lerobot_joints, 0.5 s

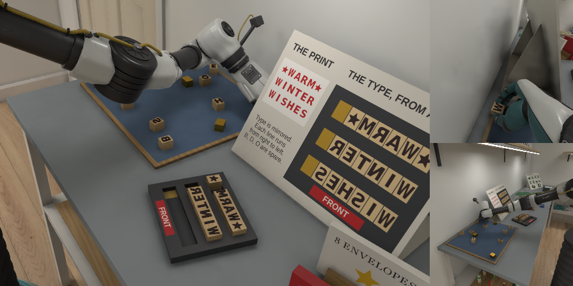R joints 5 61 57 16 -81 147, 246 -832 42, 23 -48 -85, -91 -42 0, 17, tips 15 30 124, 23 62 125, 6 61 126, -10 40 62, -21 40 56. Torso joints 312. Base. Camera -682 -519 635, 79 -14 -60, -14 -99 6
{"j1.pos": 4.9, "j2.pos": 61.3, "j3.pos": 57.4, "j4.pos": 16.4, "j5.pos": -81.0, "j6.pos": 146.9, "grip.pos": 18, "thumb_x.pos": 15.3, "thumb_y.pos": 29.5, "thumb_z.pos": 124.0, "index_x.pos": 23.2, "index_y.pos": 61.9, "index_z.pos": 125.1, "middle_x.pos": 6.2, "middle_y.pos": 61.0, "middle_z.pos": 125.6, "ring_x.pos": -9.8, "ring_y.pos": 40.2, "ring_z.pos": 61.9, "little_x.pos": -21.0, "little_y.pos": 39.8, "little_z.pos": 55.9, "t1.pos": 312.5, "forward.pos": 0.0, "left.pos": 0.0, "turn_left.pos": 0.0}

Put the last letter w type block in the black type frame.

{"j1.pos": -7.2, "j2.pos": 69.0, "j3.pos": 73.9, "j4.pos": 25.7, "j5.pos": -85.1, "j6.pos": 153.6, "grip.pos": 2, "thumb_x.pos": 15.3, "thumb_y.pos": 43.5, "thumb_z.pos": 120.0, "index_x.pos": 22.3, "index_y.pos": 55.4, "index_z.pos": 123.3, "middle_x.pos": 6.0, "middle_y.pos": 52.9, "middle_z.pos": 122.5, "ring_x.pos": -9.7, "ring_y.pos": 40.7, "ring_z.pos": 57.8, "little_x.pos": -20.9, "little_y.pos": 40.2, "little_z.pos": 52.9, "t1.pos": 312.5, "forward.pos": -0.1, "left.pos": -0.1, "turn_left.pos": 0.0}
